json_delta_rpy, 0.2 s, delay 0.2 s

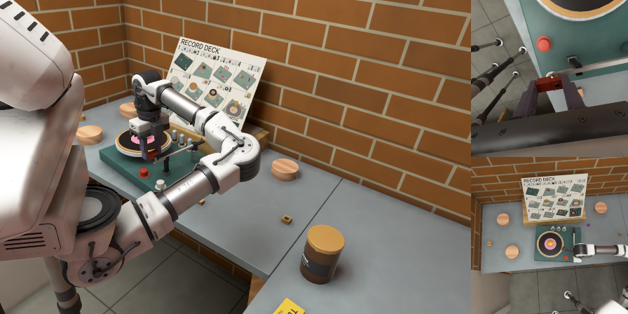R 356 431 158, 0 -1 -100, 81 59 0, 38. Base. Camera 370 -495 719, 23 82 -52, 97 -22 8

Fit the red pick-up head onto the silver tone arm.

{"arm": {"position": {"x": 0.9, "y": 0.5, "z": -4.2}, "rotation": {"roll": -0.1, "pitch": 0.5, "yaw": 0.5}, "grip": 0.25}}
